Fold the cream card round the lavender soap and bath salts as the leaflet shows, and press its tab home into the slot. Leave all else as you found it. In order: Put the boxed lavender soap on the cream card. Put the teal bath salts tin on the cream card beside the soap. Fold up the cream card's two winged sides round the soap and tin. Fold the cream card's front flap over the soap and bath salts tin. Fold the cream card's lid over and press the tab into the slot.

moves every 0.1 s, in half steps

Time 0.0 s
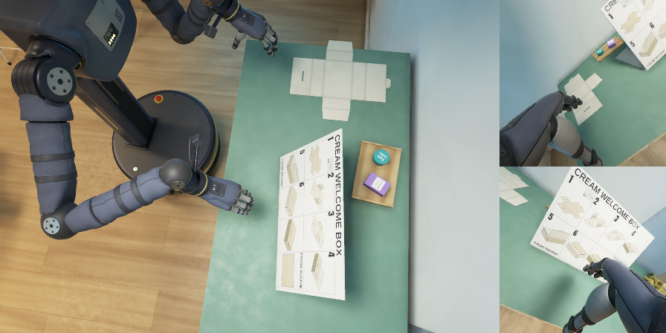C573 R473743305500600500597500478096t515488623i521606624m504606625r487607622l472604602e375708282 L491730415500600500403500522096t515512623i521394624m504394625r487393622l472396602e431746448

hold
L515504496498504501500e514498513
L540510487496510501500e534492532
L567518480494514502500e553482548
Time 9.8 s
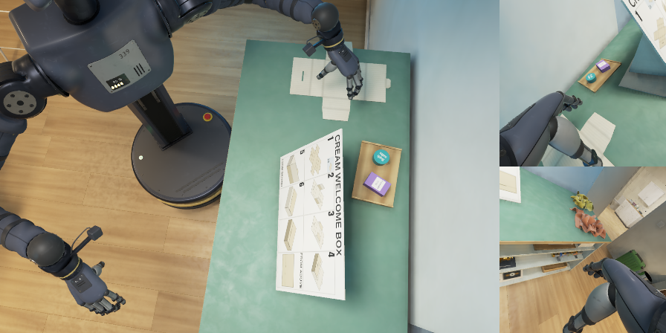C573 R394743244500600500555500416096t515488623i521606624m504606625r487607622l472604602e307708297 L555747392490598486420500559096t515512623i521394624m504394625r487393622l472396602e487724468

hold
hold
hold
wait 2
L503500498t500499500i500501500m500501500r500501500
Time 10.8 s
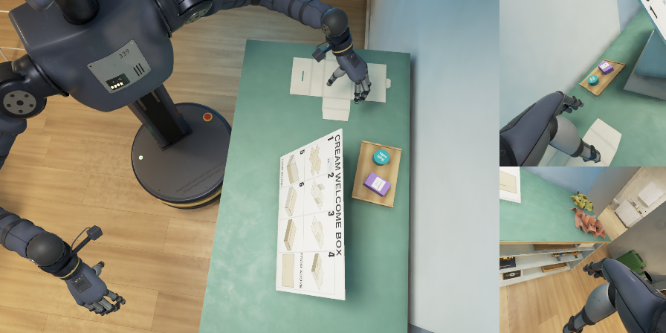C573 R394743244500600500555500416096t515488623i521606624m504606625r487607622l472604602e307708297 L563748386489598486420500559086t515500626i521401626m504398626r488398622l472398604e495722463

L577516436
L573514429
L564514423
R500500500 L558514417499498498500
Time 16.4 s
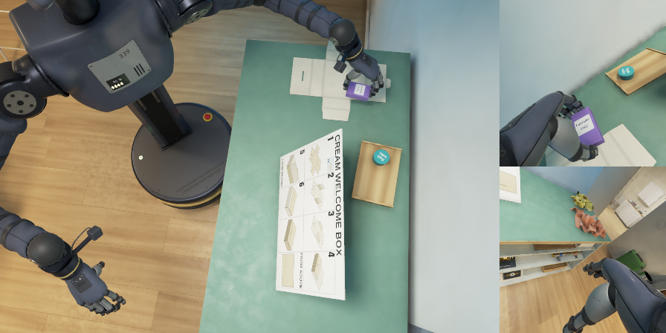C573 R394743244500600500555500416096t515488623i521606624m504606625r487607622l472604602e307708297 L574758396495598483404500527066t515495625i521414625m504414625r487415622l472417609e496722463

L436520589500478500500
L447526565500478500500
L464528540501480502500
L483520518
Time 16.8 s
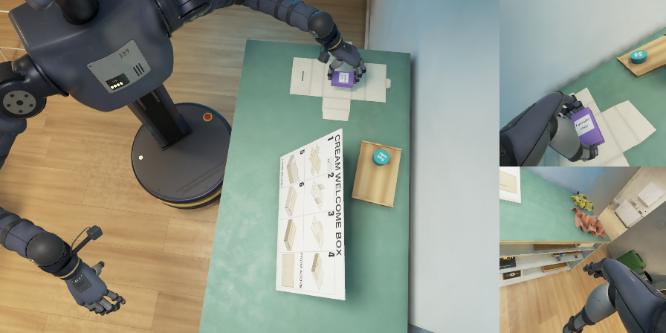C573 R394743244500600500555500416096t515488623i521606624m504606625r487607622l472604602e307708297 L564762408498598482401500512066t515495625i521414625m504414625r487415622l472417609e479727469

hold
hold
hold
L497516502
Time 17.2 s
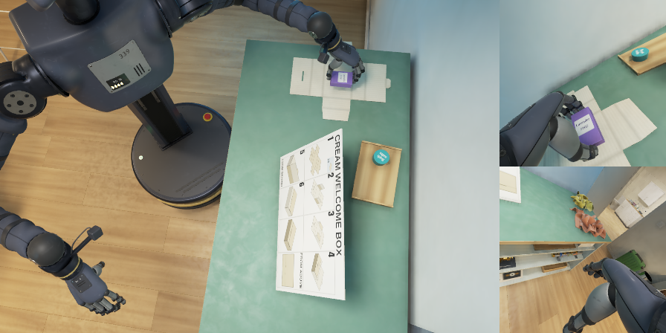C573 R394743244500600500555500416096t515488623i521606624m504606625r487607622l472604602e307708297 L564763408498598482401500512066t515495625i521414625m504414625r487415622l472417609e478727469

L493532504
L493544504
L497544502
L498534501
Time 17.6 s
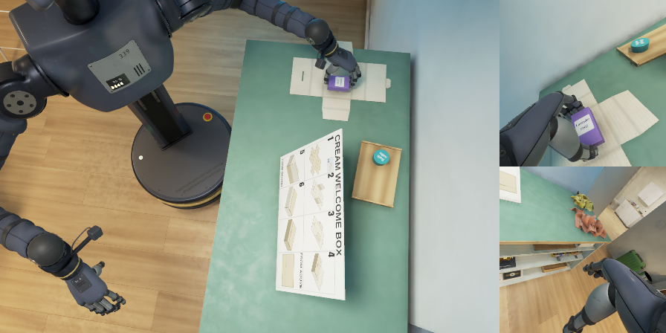C573 R394743244500600500555500416096t515488623i521606624m504606625r487607622l472604602e307708297 L563772409498598482401500512066t515495625i521414625m504414625r487415622l472417609e475729468

L498524501500498500500t501491500i500505500m500503500
L500512500t500497500i500502500m500501500r500501500
Lt500501500i500499500m500499500r500499500l500499500
Lt500502500i500498500m500498500r500497500l500497500
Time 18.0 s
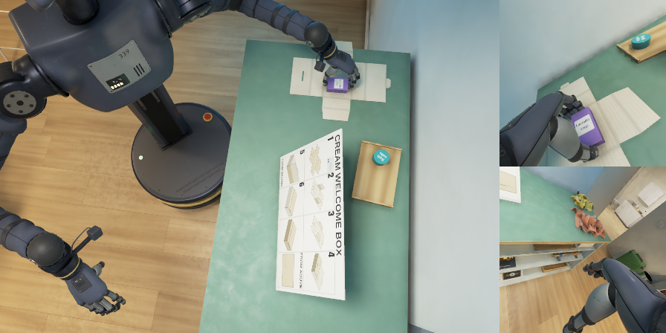C573 R394743244500600500555500416096t515488623i521606624m504606625r487607622l472604602e307708297 L563774409498598482401500511068t515496624i521413625m504413625r487415622l472417609e474731467

Lt500503500i500496500m500496500r500496500l500497500
Lt500504500i500495500m500495500r500495500l501498500
Lt500505500i500493500m500493500r500492500l500489497
Lt500503500
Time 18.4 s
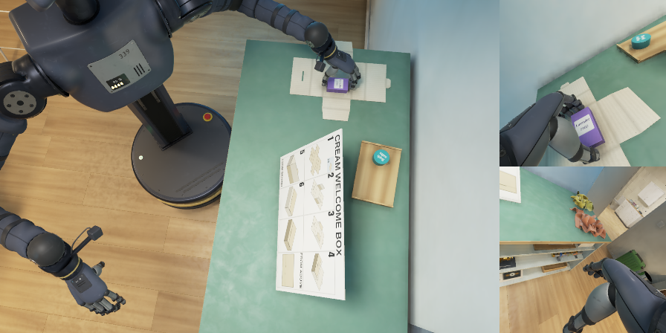C573 R394743244500600500555500416096t515488623i521606624m504606625r487607622l472604602e307708297 L563774409498598482401500511080t515501624i521407626m504406625r487407622l472408608e474731467

hold
hold
hold
hold
L500474500
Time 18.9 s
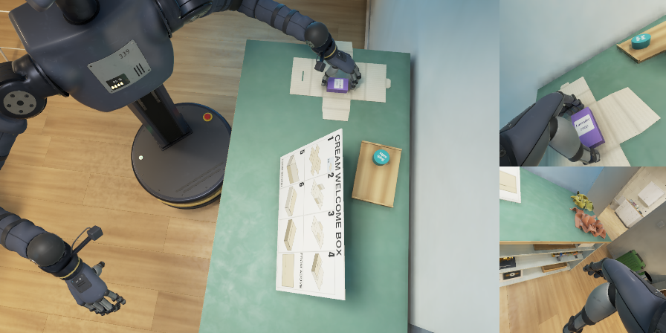C573 R394743244500600500555500416096t515488623i521606624m504606625r487607622l472604602e307708297 L563774409498598482401500511082t515502624i521405626m504405625r487405622l472404606e474731467

L503446498502502499500t500496500i500504500m500504500r500504500l500503502
L518428484503510498500t500497500i500501500m500501500
L532428465503520498500t500492501i500504501m500502500
L551444443503526498500t500499500i500501500
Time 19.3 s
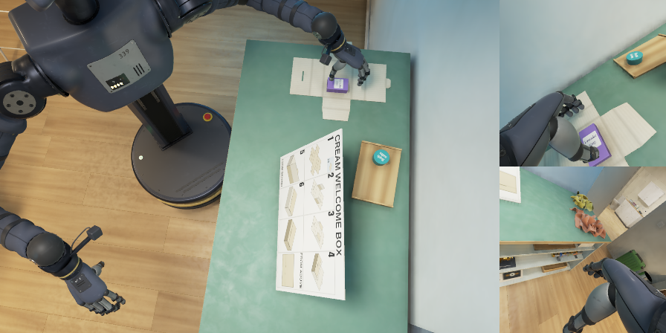C573 R394743244500600500555500416096t515488623i521606624m504606625r487607622l472604602e307708297 L568759404498599485402501521074t515496625i521408626m504407625r487408622l472407608e482726468

L560466428506526498500t500495500i500503500m500502500
L564482418505526497500t500502500i500497500m500501500e597460461
L561492413505528497500t500496500i500501500m500502500e589460454
L557498411505528497500t500503500i500500499m500501500
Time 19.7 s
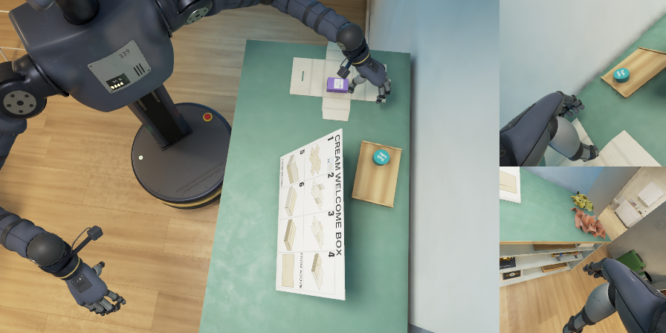C573 R394743244500600500555500416096t515488623i521606624m504606625r487607622l472604602e307708297 L579756389496599489408501538073t515496625i521407626m504408625r487408622l472407608e502718460

L553500409504526495500
L549502406504526495500
L544504405504526495500
L536504401502526496500
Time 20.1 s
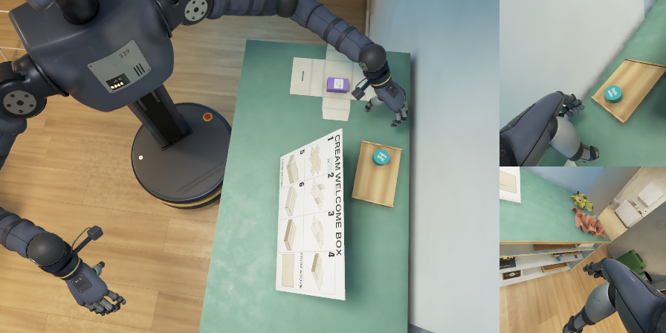C573 R394743244500600500555500416096t515488623i521606624m504606625r487607622l472604602e307708297 L590757370497600494417501555074t515498625i521409625m504409625r487409622l472407608e516713445

L526508397503526498500
L517510394505528497500
L508512395504528495500
L499510413504528495500
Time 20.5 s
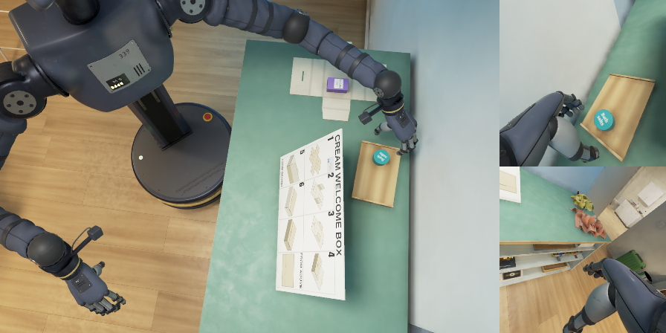C573 R394743244500600500555500416096t515488623i521606624m504606625r487607622l472604602e307708297 L595759346498600498431500572074t515498625i521409625m504409625r487409622l472407608e522715423

L493506438504526495500
L495502470502516496500
L498500489
hold
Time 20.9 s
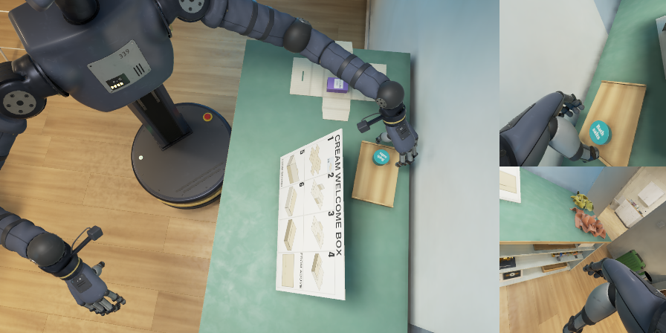C573 R394743244500600500555500416096t515488623i521606624m504606625r487607622l472604602e307708297 L594759341500600500438500579074t515498625i521409625m504409625r487409622l472407608e523715415

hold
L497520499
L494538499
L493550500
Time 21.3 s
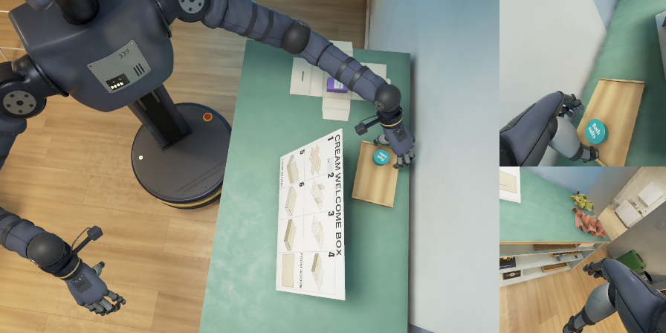C573 R394743244500600500555500416096t515488623i521606624m504606625r487607622l472604602e307708297 L593764340500600500438500579074t515498625i521409625m504409625r487409622l472407608e522716414

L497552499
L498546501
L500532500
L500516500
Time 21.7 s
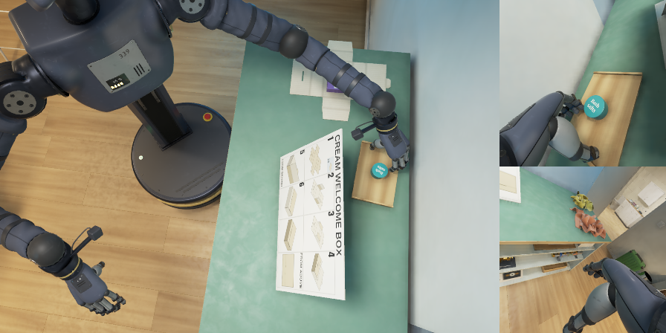C573 R394743244500600500555500416096t515488623i521606624m504606625r487607622l472604602e307708297 L593773340500600500438500579074t515498625i521409625m504409625r487409622l472407608e520719413

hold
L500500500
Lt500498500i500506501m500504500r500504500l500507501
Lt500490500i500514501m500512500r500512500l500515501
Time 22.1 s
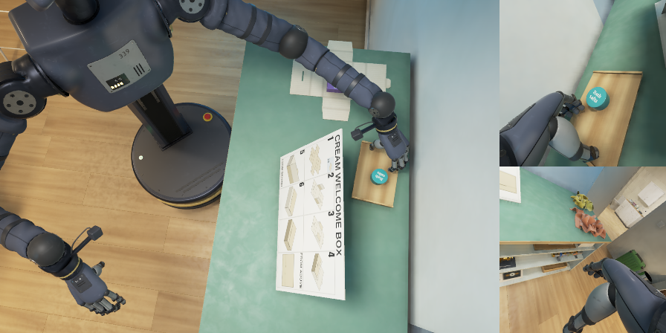C573 R394743244500600500555500416096t515488623i521606624m504606625r487607622l472604602e307708297 L593773340500600500438500579070t515497625i521412625m504411625r487411622l472412609e520719412

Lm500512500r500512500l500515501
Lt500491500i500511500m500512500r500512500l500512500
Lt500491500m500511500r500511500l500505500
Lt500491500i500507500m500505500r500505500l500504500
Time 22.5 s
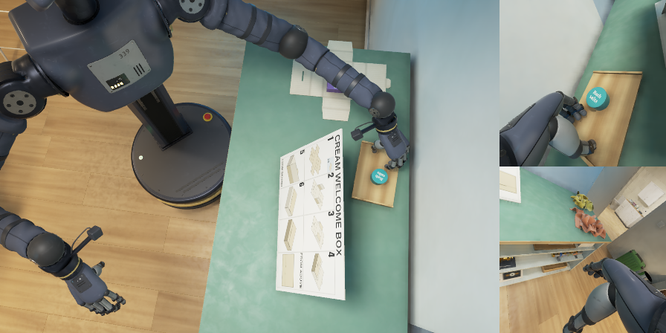C573 R394743244500600500555500416096t515488623i521606624m504606625r487607622l472604602e307708297 L593773340500600500438500579043t515484625i521425626m504427626r487427622l472426609e520719412

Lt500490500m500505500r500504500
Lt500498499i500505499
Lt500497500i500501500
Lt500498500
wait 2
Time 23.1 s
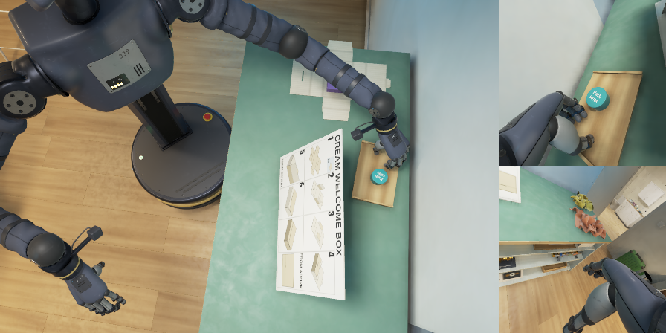C573 R394743244500600500555500416096t515488623i521606624m504606625r487607622l472604602e307708297 L593773340500600500438500579032t515477625i521429626m504430626r487429622l472428609e520719412

hold
L500484500498500501500t500503500i500497500m500497500r500497500l500497500
L500468500498500504500t500512500i500489500m500488500r500489500l501489500
L501454497498500504500t500520500i500481500m500482500r501485500l500481499
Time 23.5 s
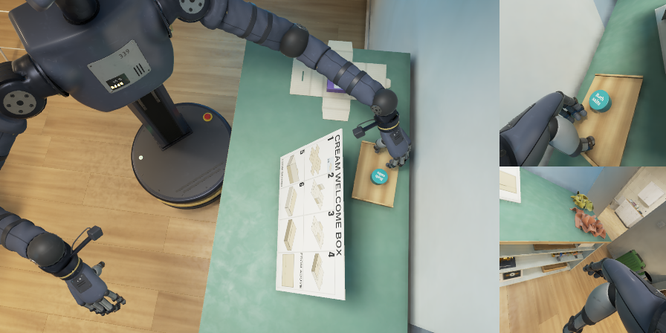C573 R394743244500600500555500416096t515488623i521606624m504606625r487607622l472604602e307708297 L593769340498600499438500579046t515483625i521422626m504423626r487422622l472420610e521718413

L497450488498500504500t500518500i500483500m500483500r500485500l500483498
L495462470498500504500i500490499r500489500
L491482453498500504500
L488500444496500505500
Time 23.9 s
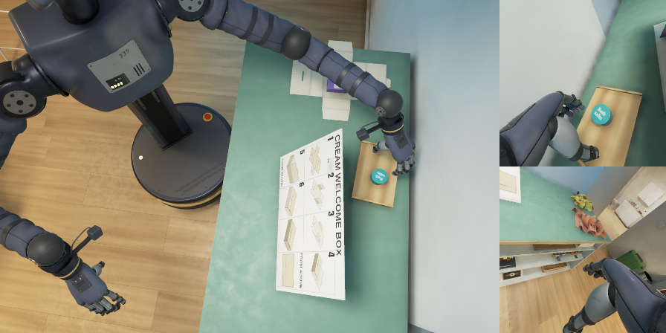C573 R394743244500600500555500416096t515488623i521606624m504606625r487607622l472604602e307708297 L592762333496600497438500579074t515498625i521409625m504409626r487409622l472407608e522716409

L489508445
L491508456497500502500
L494504468497500502500l500501500
L497502485
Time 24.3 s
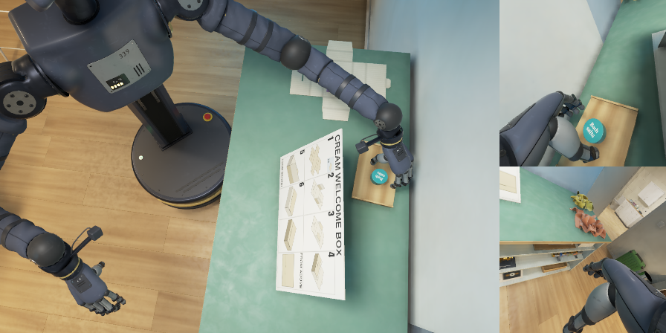C573 R394743244500600500555500416096t515488623i521606624m504606625r487607622l472604602e307708297 L590764324494600495438500579074t515498625i521409625m504409626r487408622l472407608e521716401

L500500496498500501500l501501501
Ll501501501
hold
L500504500l500499500
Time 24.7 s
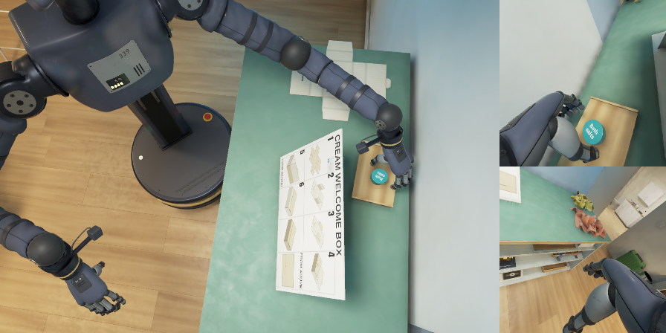C573 R394743244500600500555500416096t515488623i521606624m504606625r487607622l472604602e307708297 L590764324493600494438500579074t515498625i521409625m504409626r487408622l473408608e521716401

L500522500
L501540502
L501544502
L500536500
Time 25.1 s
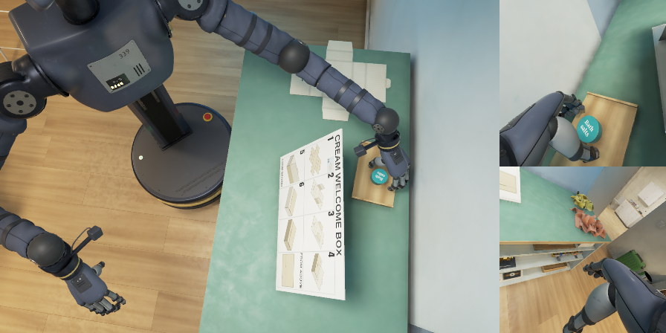C573 R394743244500600500555500416096t515488623i521606624m504606625r487607622l472604602e307708297 L590771324493600494438500579074t515498625i521409625m504409626r487408622l473408608e520717399

L500520500
hold
hold
Lt500498499i500505500m500504499r500503500l500504501
Lt500490499i500513500m500512499r500511500l500512501
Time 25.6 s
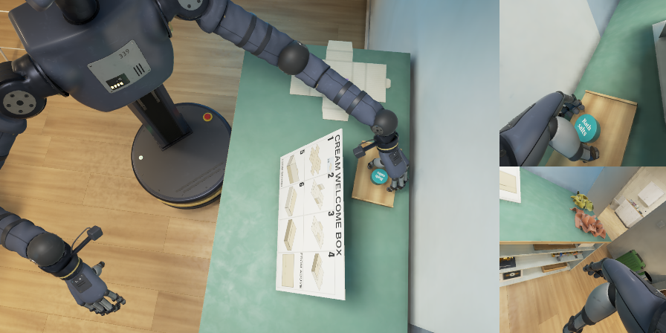C573 R394743244500600500555500416096t515488623i521606624m504606625r487607622l472604602e307708297 L590773324493600494438500579073t515498625i521410625m504410625r487409622l473409609e520717398

Lt500490500i500513500m500512500r500511500l500512501
Lt500488500i500512500m500512500r500511500l499508499
Lt500488500i500510500m500511500r500512500l499508499
Lt500490500i500505500m500505500r500505500l500503500
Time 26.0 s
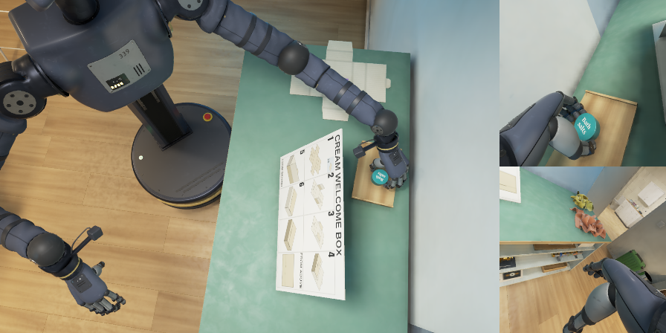C573 R394743244500600500555500416096t515488623i521606624m504606625r487607622l472604602e307708297 L590773324493600494438500579046t515486624i521424625m504426625r487423622l472423609e520717398

Lt500503500i500499500m500504500r500506499l500504500
Lt500497500i500502500m500499500r500504500l500503500
Lt500492499i500505499m500501499r500504500
Lt501487498i500507499
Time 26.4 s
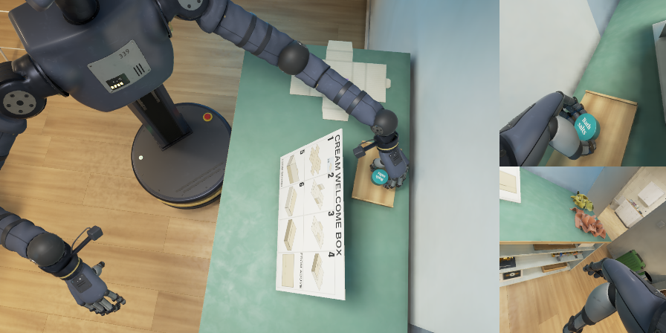C573 R394743244500600500555500416096t515488623i521606624m504606625r487607622l472604602e307708297 L590773324493600494438500579045t515486625i521425626m504426625r487430622l472428609e520717398

Lm500502499
Lt501488499i499508499m500505500r500502500l500503500
Lt501489499i499509499
hold
Lm500504499
L500496500
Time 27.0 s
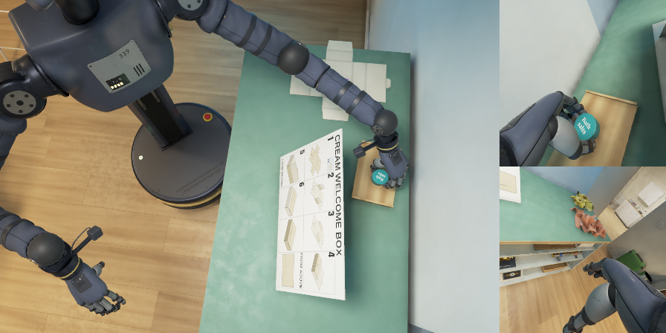C573 R394743244500600500555500416096t515488623i521606624m504606625r487607622l472604602e307708297 L590773324493600494438500579043t515484625i521425626m504427626r487432622l472431609e520717398

L499474503
L500450512
L503438541
L505442571
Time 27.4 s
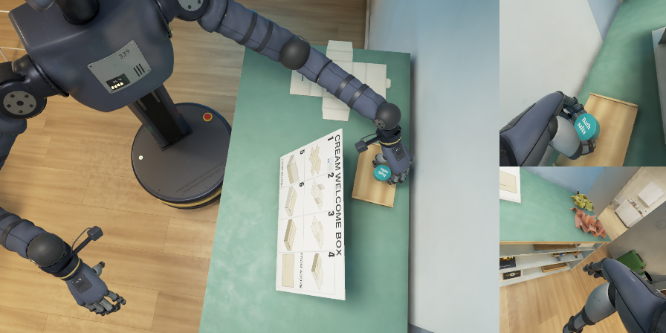C573 R394743244500600500555500416096t515488623i521606624m504606625r487607622l472604602e307708297 L590765328494600494438500579043t515485625i521425626m504427626r487432622l472431609e521717404

L503458593501498502500
L498476604501494502500
L493488607498486501500
L488492607498478501500
